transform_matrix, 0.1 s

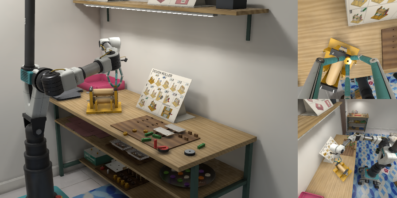R 647 128 981, -1 1 -100, -64 -76 0, 19, tips 0 -14 200, 14 9 199, -15 9 200. Base. Camera -722 -2022 1663, 58 76 -29, 79 -61 -1
matrix: 0.764 -0.645 -0.006 0.647 -0.645 -0.764 0.006 0.128 -0.008 -0.001 -1.000 0.981; gripper: 0.019; thumb: 0.000 -0.014 0.200; index: 0.014 0.009 0.199; middle: -0.015 0.009 0.200
base: 0.000 0.000 0.000

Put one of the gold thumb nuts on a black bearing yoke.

matrix: 0.764 -0.645 -0.005 0.647 -0.645 -0.764 0.005 0.128 -0.008 -0.001 -1.000 0.978; gripper: 0.005; thumb: -0.001 -0.003 0.196; index: -0.001 0.001 0.193; middle: 0.003 -0.001 0.193
